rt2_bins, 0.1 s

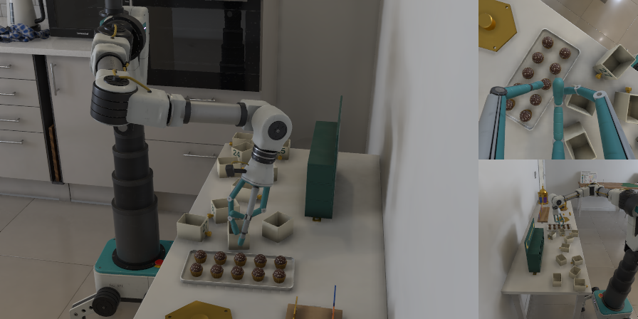R 437 -562 68, -23 -11 -97, -3 99 -11, 54, tips 0 -43 200, 13 8 199, 37 -21 137. Base. Camera 552 -1852 879, -9 90 -42, 100 10 0

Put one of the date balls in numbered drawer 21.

0 129 127 123 125 133 124 176 128 128 128 128 128 128 128 128 128 128 128 128
